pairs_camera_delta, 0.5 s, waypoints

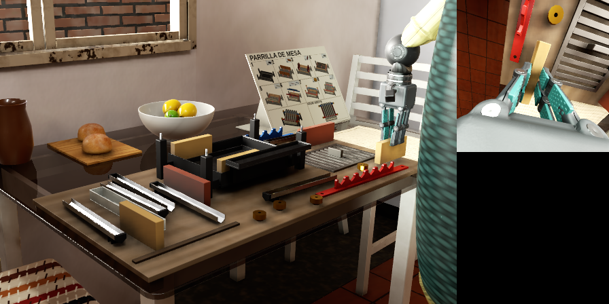R 442 -41 1512, -2 95 30, -66 -24 71, 18. Base. Camera 515, 2 -95 -30

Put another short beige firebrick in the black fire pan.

position x=-166 y=-66 z=-85 rotation rx=-2.4 ry=+0.7 rz=-2.3 grip=-18 | base forward=+0 left=+0 turn_left=+0.0
